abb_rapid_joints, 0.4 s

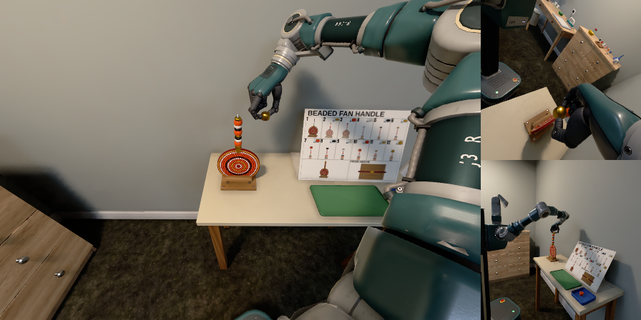R joints -33 137 23 72 -11 90 85, 504 -292 320, -2 0 -100, -12 99 0, 11, tips 17 29 107, 17 64 108, 7 45 63, -10 42 56, -22 42 51. Torso joints 527. Base. Head -25 42. Camera 129 -40 555, 67 -31 -67, -42 -91 0
MoveAbsJ [-32.9,136.6,22.7,72.2,-11.4,89.6,85.0], vmax, fine, tool0;
g_MoveTo 10.9;
Set_thumb [17.4,28.6,106.5];
Set_index [17.5,63.9,108.5];
Set_middle [6.5,44.9,62.8];
Set_ring [-10.1,42.3,56.1];
Set_little [-22.0,42.3,50.8];
Set_torso [526.6];
Set_base [0.0,0.0,0.0];
Set_head [-25.0,42.0];

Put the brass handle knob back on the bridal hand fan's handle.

MoveAbsJ [-44.4,142.2,36.9,61.0,-13.8,96.0,85.4], vmax, fine, tool0;
g_MoveTo 0.0;
Set_thumb [17.4,33.5,104.9];
Set_index [18.7,56.7,105.3];
Set_middle [6.6,45.0,62.7];
Set_ring [-10.6,41.8,56.8];
Set_little [-21.5,41.8,51.1];
Set_head [-24.9,42.0];
